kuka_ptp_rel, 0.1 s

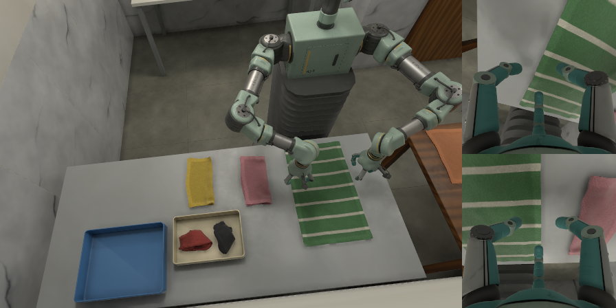R joints 92 31 -110 100 -116 84 -14, 496 -146 907, 0 0 -100, -52 -85 0, 63, tips 0 -40 146, 34 20 147, -35 20 146. L joints 89 32 -107 100 -119 87 8, 493 147 904, 0 1 -100, 82 -58 -1, 64, tips 0 40 146, 34 -20 146, -34 -20 146. Torso joints 414. Base. Camera 956 -416 2029, -48 -1 -88, 8 100 -5

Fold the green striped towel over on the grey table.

R: PTP_REL {A1 -0.66, A2 -0.33, A3 0.37, A4 -1.63, A5 -0.16, A6 0.12, A7 2.62}
R: GRIP(63.2)
L: PTP_REL {A1 -0.53, A2 -0.36, A3 0.09, A4 -1.55, A5 0.14, A6 -0.36, A7 -0.19}
L: GRIP(63.6)
